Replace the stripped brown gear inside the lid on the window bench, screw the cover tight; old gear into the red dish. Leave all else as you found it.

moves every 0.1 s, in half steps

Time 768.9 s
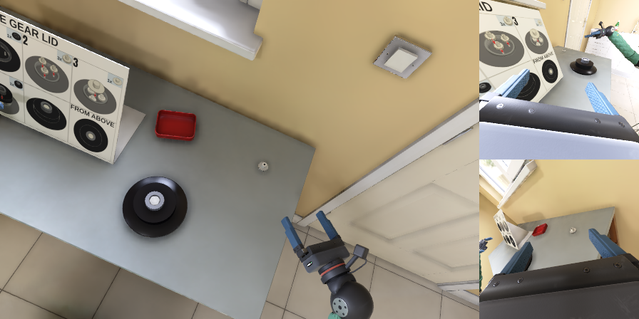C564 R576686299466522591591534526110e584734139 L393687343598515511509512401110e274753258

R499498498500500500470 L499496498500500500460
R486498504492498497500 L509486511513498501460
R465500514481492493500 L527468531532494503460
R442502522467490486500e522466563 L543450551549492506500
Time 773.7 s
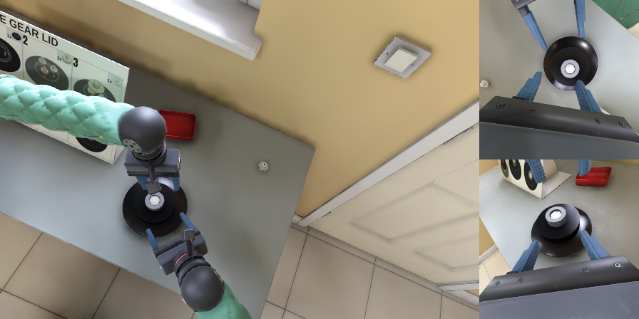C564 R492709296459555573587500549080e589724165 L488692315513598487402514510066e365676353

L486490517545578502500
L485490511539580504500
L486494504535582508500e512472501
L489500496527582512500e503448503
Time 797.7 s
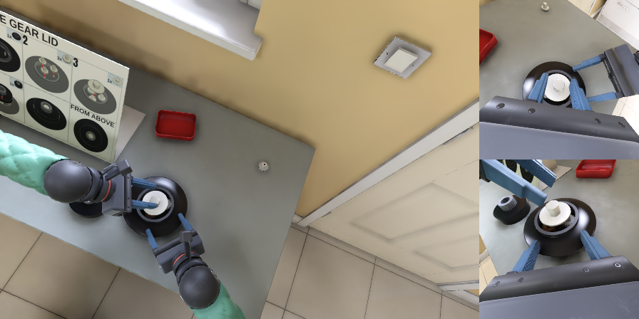C564 R491718298458552574587500549080e585730162 L485704311574567510514500401042e326685345

hold
hold
L499496498
L499500498
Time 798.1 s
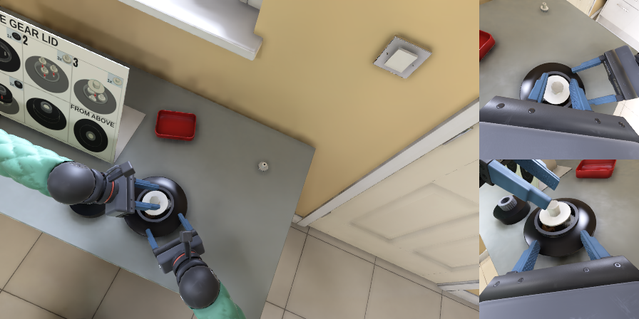C564 R491718298458552574587500549080e585730162 L486705311574566511514500401042e327685345

L498512496
L498522496
L499528498
L499528498
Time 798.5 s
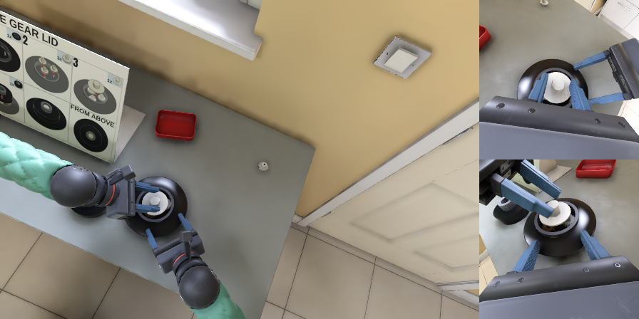C564 R491718298458552574587500549080e585730162 L486710311574566510514500401042e327688344

L499516498
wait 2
L501498497500500500460
L501498497500500500460
L499498498500500500460
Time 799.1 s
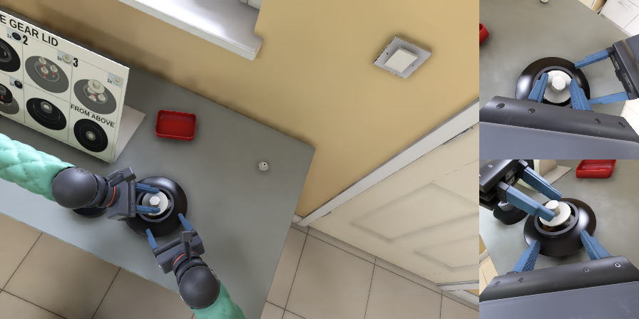C564 R491718298458552574587500549080e585730162 L486711311574566511514500401042e327689344

hold
hold
L502498499500500500475
hold
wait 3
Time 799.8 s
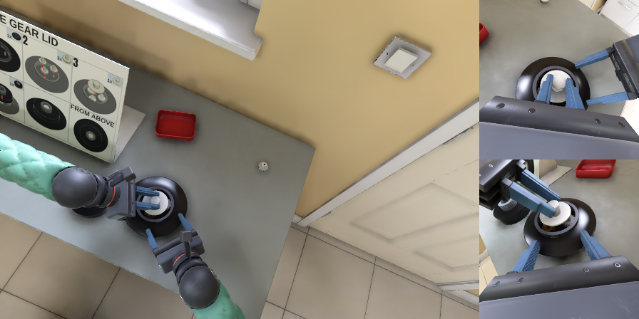C564 R491718298458552574587500549080e585730162 L486711311574566510514500401024e326689344

L499482498
L499462498
L496448502e502472505
R497516499 L488444508502502499500
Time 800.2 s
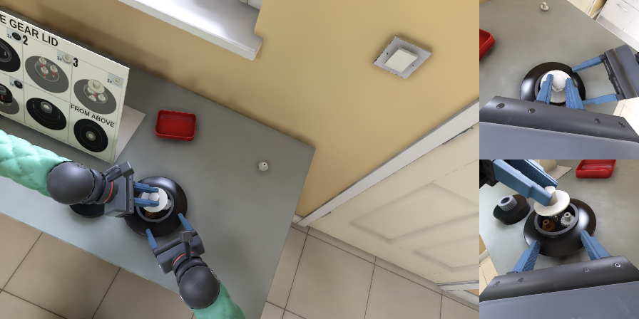C564 R491718298458552574587500549080e585730162 L485703311574566510514500401024e327686345

R497504499 L464450523500506500500
R497488499495500498460 L439460541500510500500
R496466500495502498460 L423474553500512500500
R494448501494506496460 L415482558500514500500
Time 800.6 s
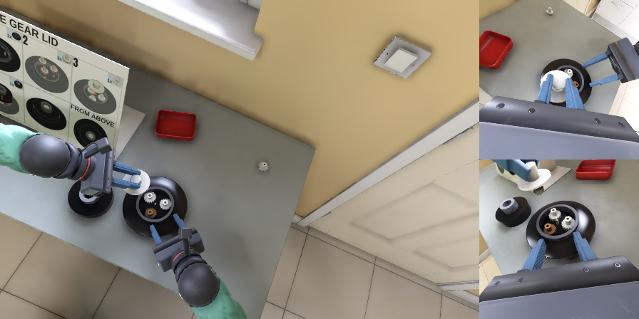C564 R491714298459555573588500548044e586729165 L471696321575566505506500400024e310679339

R490456507486516493464e504470571 L412490558500514500500e395470447
R487472515477526488500e496470598 L417492555500512500500e409472449
R483486516471532489500 L434494548500510500500
R483496516469532490500 L457496531500508500500
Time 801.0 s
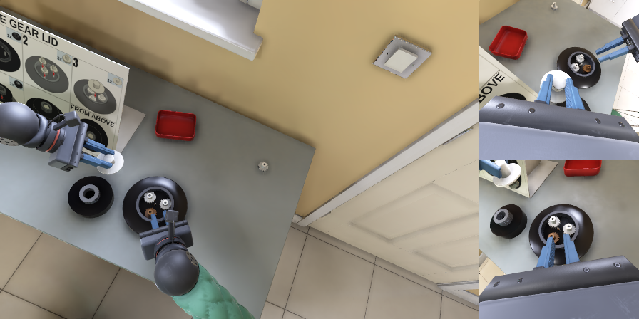C564 R487709301478570568595501530018e585722184 L455695332575566498498500400024e290673327

R482498515467532491500 L480496514
R480498514466534493500
R479498512467534495500
R479498512470532496500
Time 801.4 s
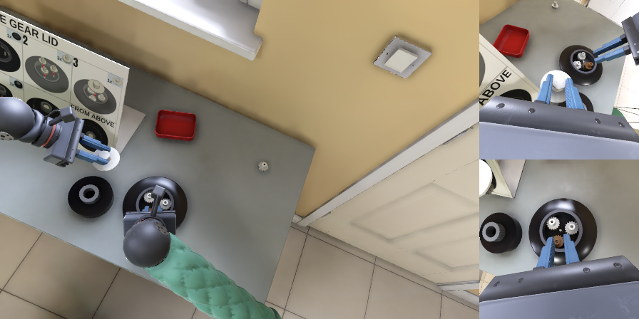C564 R483709305497585552600500506018e578716208 L453695333575566497497500400024e287672325

R484508507478522499500e476478559
R490518502487512499500e493480527
R498512496493506499500e500490509
R501502497
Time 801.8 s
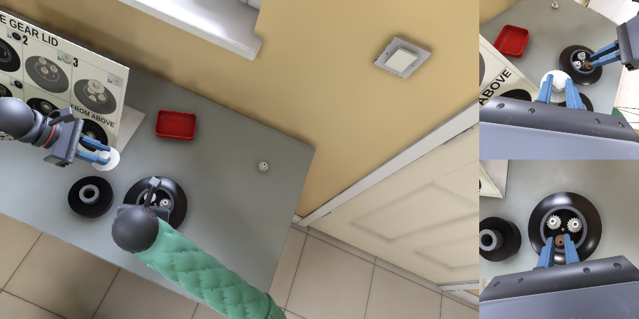C564 R481712306502590544600499497018e575712216 L453695333575566498497500400024e287672326

L499498498
hold
hold
hold
R503498497
